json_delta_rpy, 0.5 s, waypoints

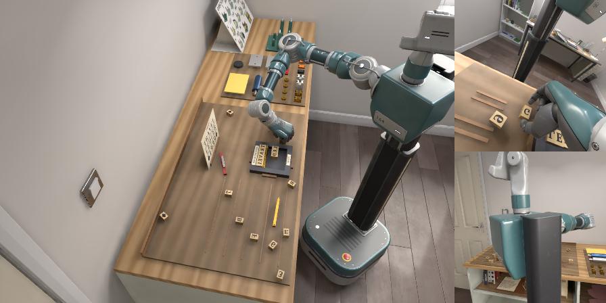R 286 -321 904, -16 -13 -98, -63 78 0, 22, tips 15 21 124, 15 73 125, 6 43 74, -10 40 66, -21 39 59. Base. Camera 1071 435 2030, -36 -55 -75, -83 56 -2

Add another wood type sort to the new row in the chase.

{"arm": {"position": {"x": -0.4, "y": 0.2, "z": -5.7}, "grip": 0.13, "thumb": {"thumb_x": 0.1, "thumb_y": 5.6, "thumb_z": 0.0}, "index": {"index_x": 0.1, "index_y": -8.1, "index_z": 0.1}, "middle": {"middle_x": 0.0, "middle_y": 0.0, "middle_z": 0.1}, "ring": {"ring_x": -0.1, "ring_y": 0.0, "ring_z": -0.2}, "little": {"little_x": 0.3, "little_y": 0.0, "little_z": 0.0}}}
